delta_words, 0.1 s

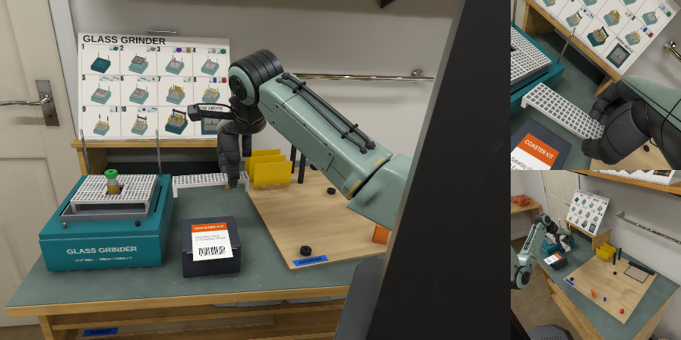R -37 325 638, 1 100 1, -21 -1 98, 35, tips 20 30 149, 30 84 150, 8 83 150, -13 52 68. Base. Camera 509, 2 44 90, 100 -5 0

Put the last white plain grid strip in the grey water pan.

R left 58 up 8 near 11 cw 1 tipleft 1 close 15t501518496i499492498m499490497r500499501 B500500500
